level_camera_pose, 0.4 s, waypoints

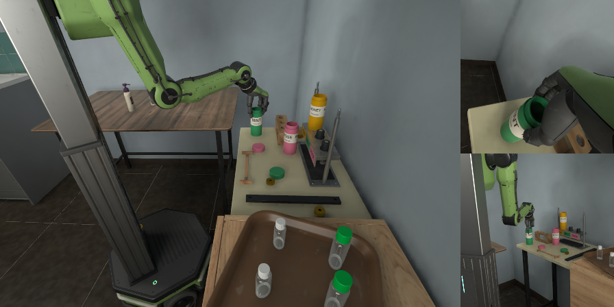R 93 407 942, 0 100 0, 77 0 64, 45, tips 15 16 124, 24 76 125, 6 76 125, -10 41 58. Base. Camera 1292, -3 55 84, 100 6 0
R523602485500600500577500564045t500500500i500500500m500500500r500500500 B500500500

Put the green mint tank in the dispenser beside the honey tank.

R525590477500600500582500557030t501518497i499491499m500491497r500501499
